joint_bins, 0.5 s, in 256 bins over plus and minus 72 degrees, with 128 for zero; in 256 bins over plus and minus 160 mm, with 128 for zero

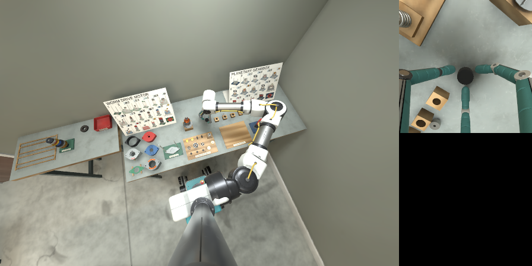R joints 97 55 -106 118 85 -78 61, 534 -244 35, 0 0 -100, 100 4 0, 41, tips 0 -27 199, 23 13 199, -23 13 199. Torso joints 314. Base. Camera 85 -27 1013, 34 -12 -93, -33 -94 0

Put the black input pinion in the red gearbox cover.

128 128 128 128 128 128 128 35 128 133 128 122 125 128 134 125 128 128 128 128 128
